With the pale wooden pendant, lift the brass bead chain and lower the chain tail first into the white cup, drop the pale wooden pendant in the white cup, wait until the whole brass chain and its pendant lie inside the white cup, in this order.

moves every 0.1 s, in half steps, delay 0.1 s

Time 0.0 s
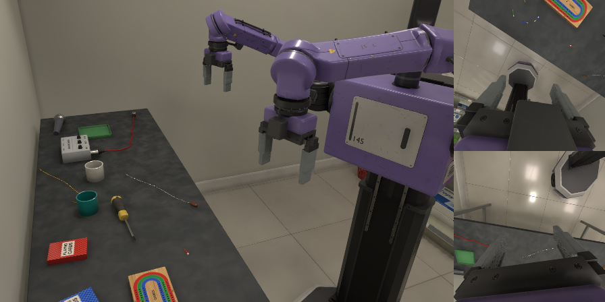C526 R495597574500600500569500428094e568573602 L533593416500600500431500572094e617532421

hold
B504500504
B516500515
B531501531
R492502488 L494506487 B544502545
R490502483 B554503553
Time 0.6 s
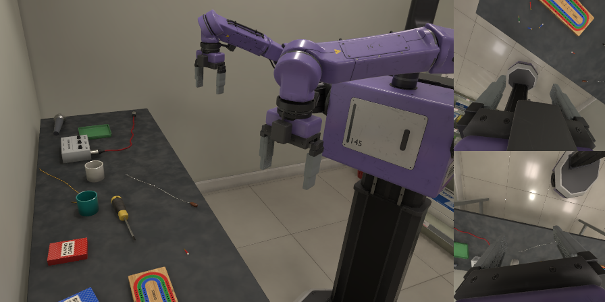C526 R482597556499600499575500433094e552573589 L533593401500600499425500567094e615531412

B559503557
L503500496 B559503557
B554503552
B545502543
B531501530
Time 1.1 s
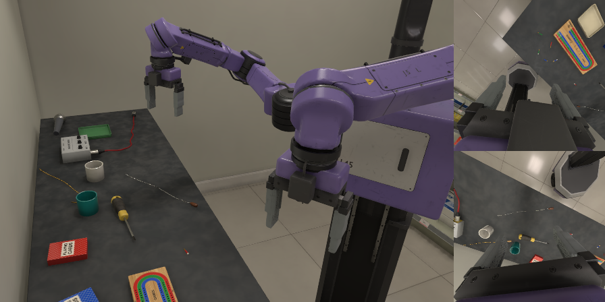C526 R454597501500600500586500449094e517573549 L534594360500600500414500551094e614531389

L502496508 B516500515
R506498513 L501494513
hold
hold
hold
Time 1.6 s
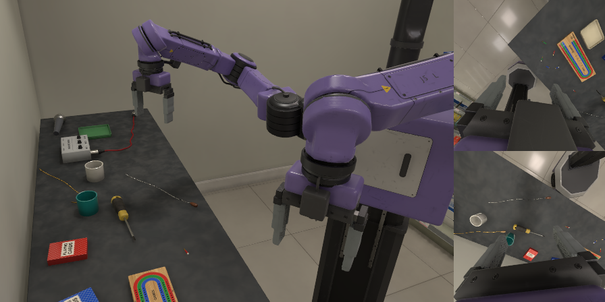C526 R452597496500600500587500451094e513573544 L535593356500600500413500549094e613532386

hold
R489504496500494500500
R477510502500486500492
R452524505500474500500
R428538503500464500486
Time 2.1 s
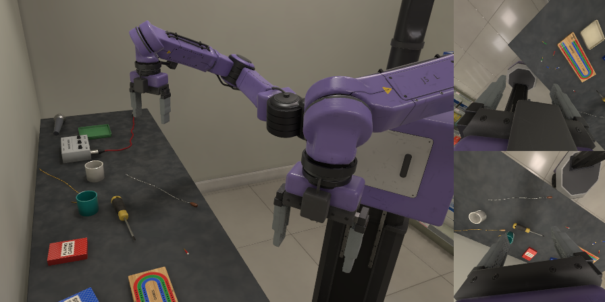C526 R448599495500600500591500458086e510575543 L535593356500600500413500548094e613532386

R405552500500454500500
R394562501500450500484e436542462 L497502499
R389570503501450502500e435538455
R392574504501450502485
R395578503501450502500
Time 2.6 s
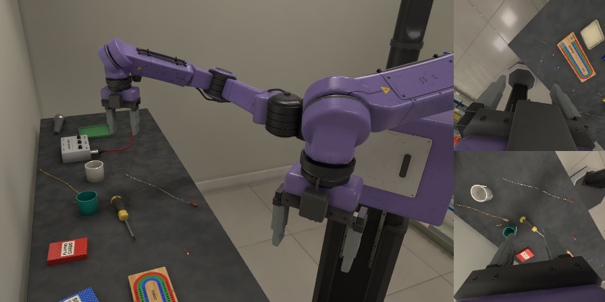C526 R425613496501600499600499494041e495585534 L535593356500600500413500548094e613532386

R399584501502448504491
R405592500502448504500
R412600501502448504500
R427606504499450503500
R440608504500450504500
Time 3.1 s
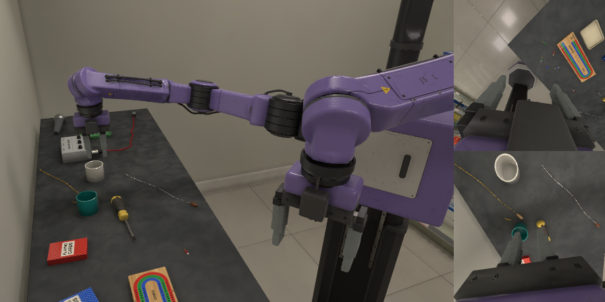C526 R405634496502600500594498533032e483589521 L535593355500600500413500548094e613532386

R458600504500450504500
R473586504500454504497
R488562503499464503500
R496540502499474503497
R500520500
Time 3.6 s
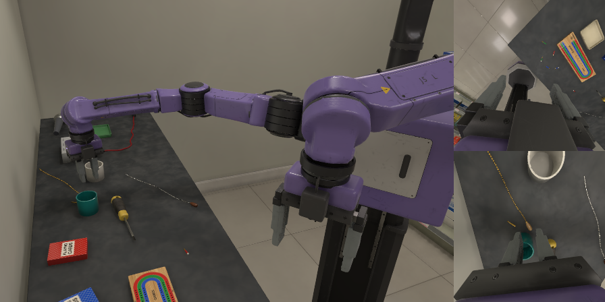C526 R399652497501600500579499561029e480589516 L535593356500600500413500548094e613532386

R500508500501494502500
hold
hold
hold
hold
R501520497
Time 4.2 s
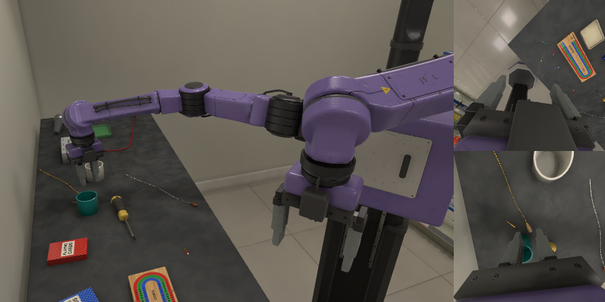C526 R399653497500600501578500563029e480589516 L535593356500600500413500548094e613532386

R503540496498498501500
R502558495
R501562497
R502554499
R502542499
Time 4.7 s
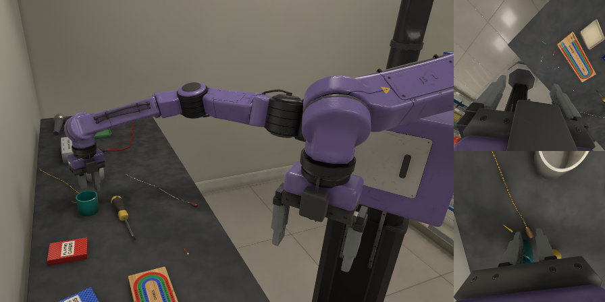C526 R399664496500600500577500564029e479590514 L535593356500600500413500548094e613532386

R503526501
R500514500
R500506500
hold
hold
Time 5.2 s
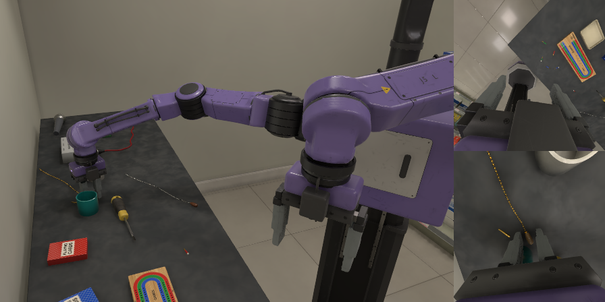C526 R399668496500600500577500564029e478590513 L535593356500600500413500548094e613532386

R500500500499500498471
hold
hold
hold
hold
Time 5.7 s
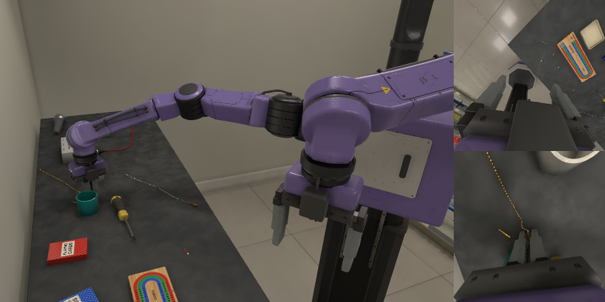C526 R399668496501600499577500564011e478590512 L535593356500600500413500548094e613532386

hold
hold
Re498492501
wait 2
Re500490500
Re500492500
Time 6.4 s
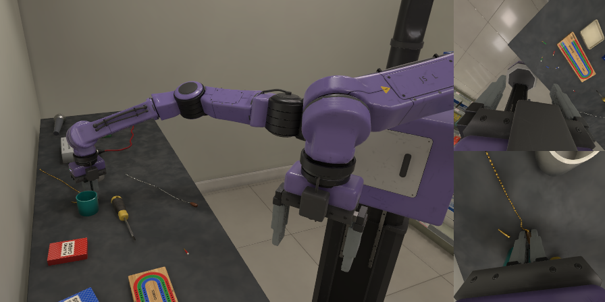C526 R399668496500600499577500564011e478589512 L535593356500600500412500548094e613532386

Re500492500
Re500492500
Re500492500
Re500492500
Re500492500
Re500492500
Re500492500
Re500492500
Re500492500
R502498499e498494501
R502482499501500502500e497454493 Le500498500
R502458499
R500424500
R498384492
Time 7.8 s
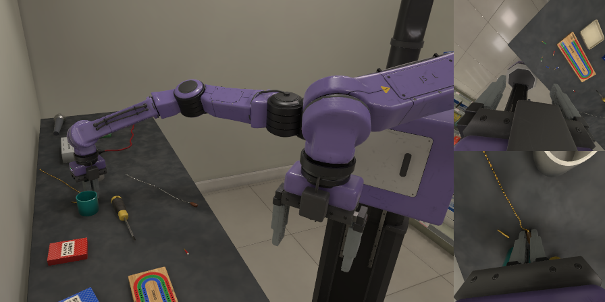C526 R400667497500600499578500563011e478585513 L535594356500600500413500548094e613531386

R498350486
R499334483 L502498499
R501346488e512450507
R500364496
R499368498501500502500 L500500500
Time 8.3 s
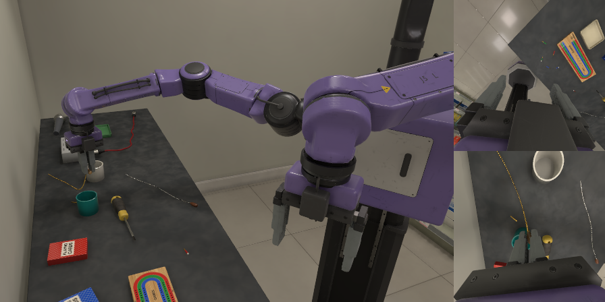C526 R400637496499600500577501564011e481572516 L535593355500600500413500548094e613532386

R501370502 L498500501
R502384504502500504500
R503406507502500504500e510458493
R503424505500500504500e516422482
R501428502501500506500e523404474
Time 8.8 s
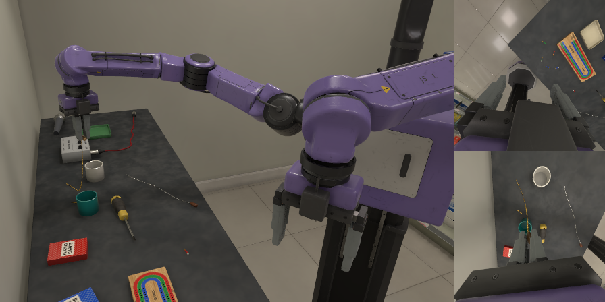C526 R400611496497600501577502564011e483563515 L535593355500600500412500548094e613532386

R499426498501500511500e525412473
R500426496501500513500e527430478
R501430497502500514500e528442485
R501434502502500514500e527448487
R499436507501500513500e527454487
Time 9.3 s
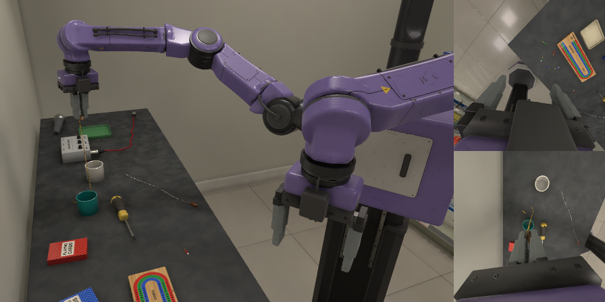C526 R400595496488599502576508564011e489547510 L535593355500600500413500548094e613532386

R498432514500502513500e525456484
R497426521502502514500e525458482
R497428530502500514500e522470490
R495434540504500514500e517480499
R492454550504500514500e514492511
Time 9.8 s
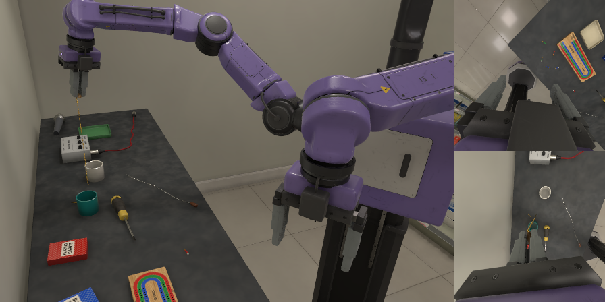C526 R399580500478597504575515564011e494539507 L535593355500600500413500548094e613532386

R490476560506502513500e514498520
R488492568506502513500
R487500572508500512500
R489502571508500512500
R491500566507500510500
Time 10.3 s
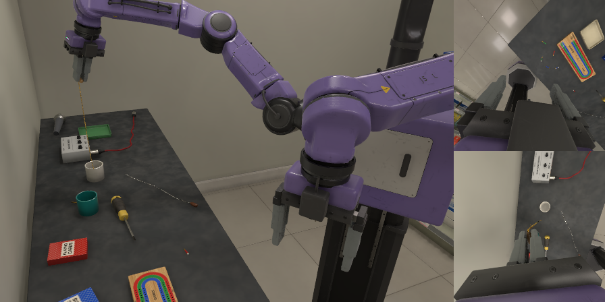C526 R397576514468595508574519564011e497540512 L535593356500600500413500548094e613532386

R491500557506502508500
R492500548506502508500
R493500537505502506500
R496500529504500505500
R498498519504500503500
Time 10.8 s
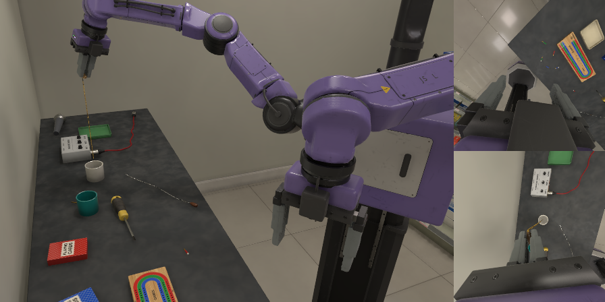C526 R395576526463592512573521565011e498541516 L535593356500600500413500548094e613532386

R501500511502500504500
hold
R500500500501500502500
hold
hold
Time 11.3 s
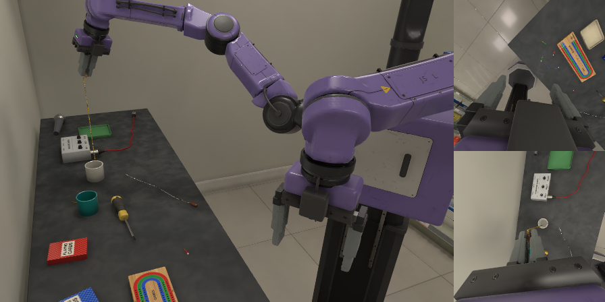C526 R395576528461591513573522565011e498541516 L535593356500600500413500548094e613532386

hold
hold
hold
R500506500
R500518500499500498500
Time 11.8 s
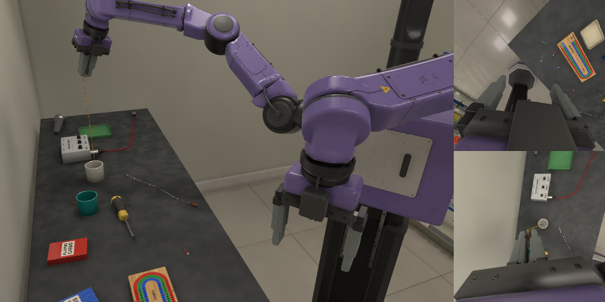C526 R394576527461591514573522565011e498541516 L535593356500600500413500548094e613532386

R499538498
R499558498498500496500
R499582498497500495500
R500598500497500493500
R500610500498500492500
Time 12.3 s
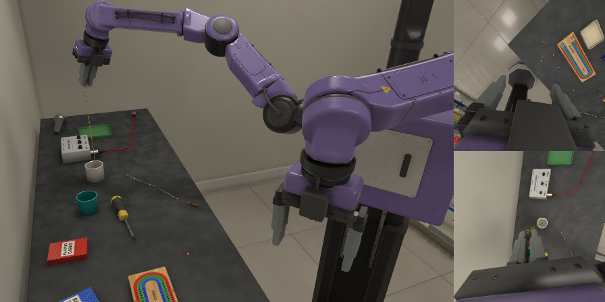C526 R394588527463592512573520565011e498544519 L535593355500600500413500548094e613532386

R502614499498500492500
R502616499498500492500
R502616499497500493500
R501616502497500493500
R498616505498500492500
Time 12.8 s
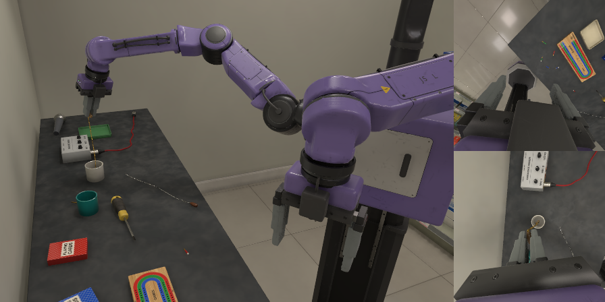C526 R394614527469595510575517564011e494552521 L535593355500600500413500548094e613532386

R494616507498500490500
R493616508498500492500
R493610510498500492500
R495600509499500494500
R496584506497500495500
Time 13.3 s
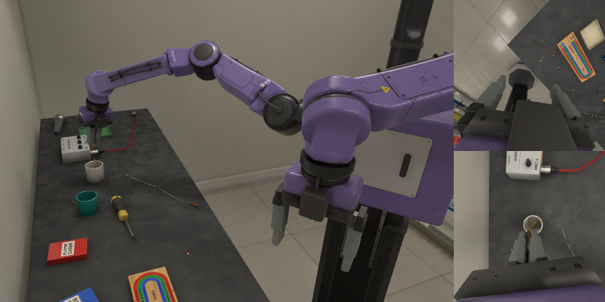C526 R393640529476597508576513564011e486565520 L535593356500600500413500548094e613532386

R497566504498500496500
R498546501
R500528500
R503514501
hold
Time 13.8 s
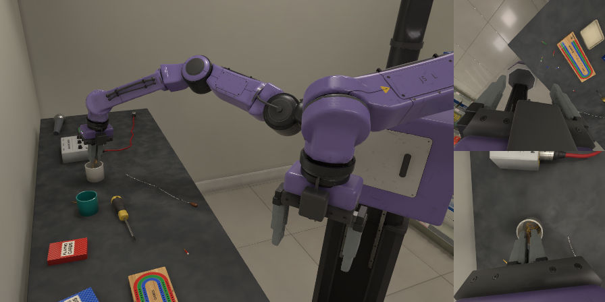C526 R392652530478597507576512564011e483571519 L535593356500600500413500548094e613532386

hold
hold
hold
hold
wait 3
R500500500500500500517
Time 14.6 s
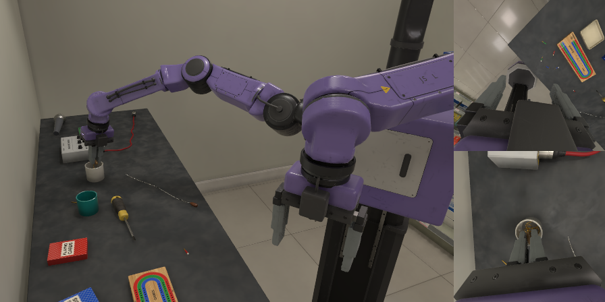C526 R392653530478597507576512564011e483571519 L535593356500600500413500548094e613532386

hold
hold
hold
R500492500
R500482500
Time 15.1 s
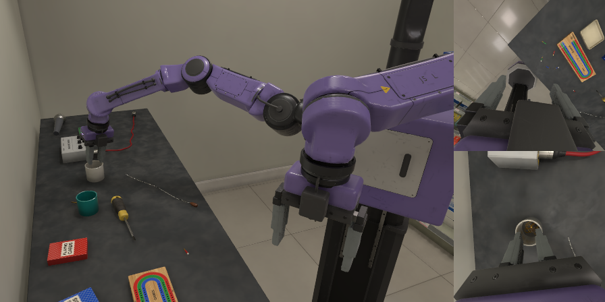C526 R392653530478597507576512564028e483571519 L535593356500600500413500548094e613532386

R502462499500500500523
R505438497e512464503
R512414497500500500539
R521396492
R529392491499500498514
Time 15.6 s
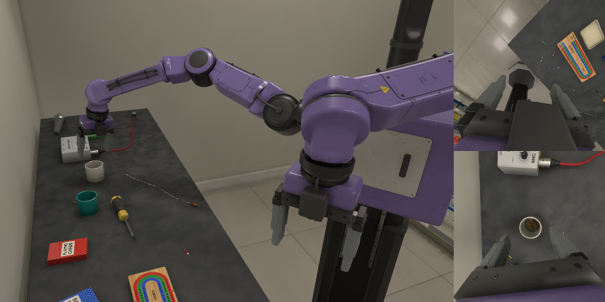C526 R394638529478597508576512564087e487563520 L535593356500600500413500548094e613532386

R534400488
R532422489
R526446490
R516470492
hold
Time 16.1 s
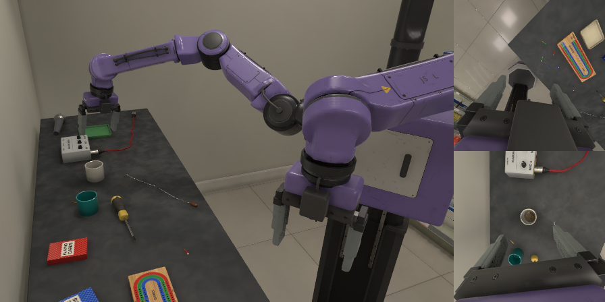C526 R400622527479597508576512564094e494553522 L535593355500600500413500548094e613532386

R503496501500500500500
hold
hold
hold
hold
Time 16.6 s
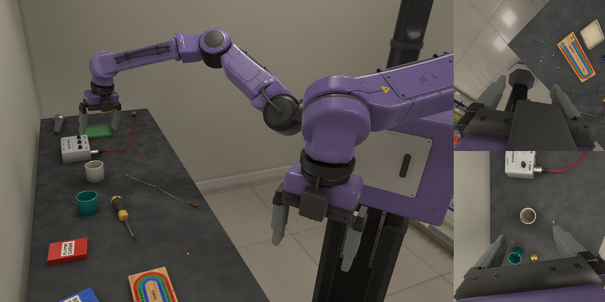C526 R400621527479597508576512564094e495552522 L535593356500600500413500548094e613532386

hold
hold
hold
hold
hold
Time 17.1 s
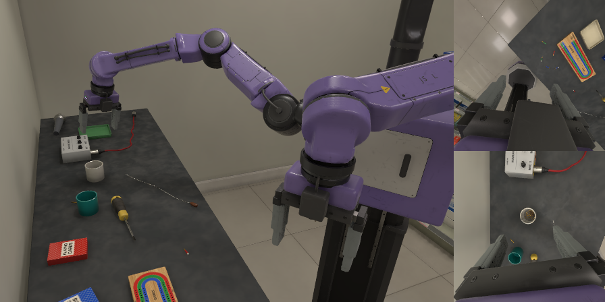C526 R400621527479597508576512564094e495552523 L535593356500600500413500548094e613532386

hold
hold
hold
hold
hold
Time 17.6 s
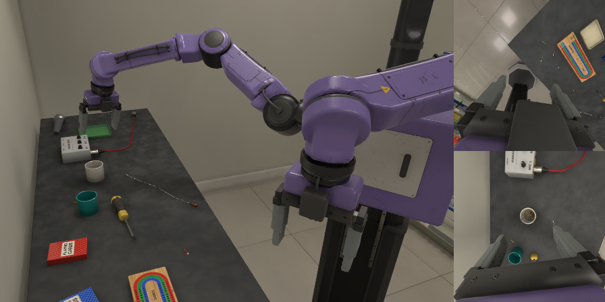C526 R400621527479597508576512564094e495552523 L535593356500600500413500548094e613532386

hold
hold
hold
hold
hold
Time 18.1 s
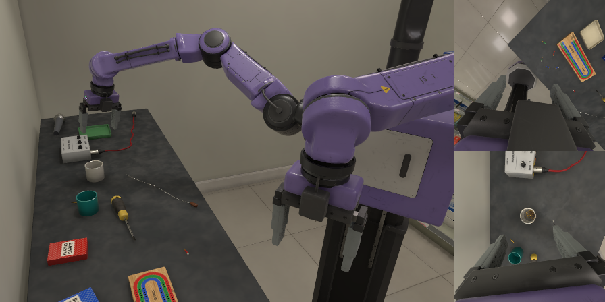C526 R400621527479597508576512564094e495552523 L535593356500600500413500548094e613532386

done
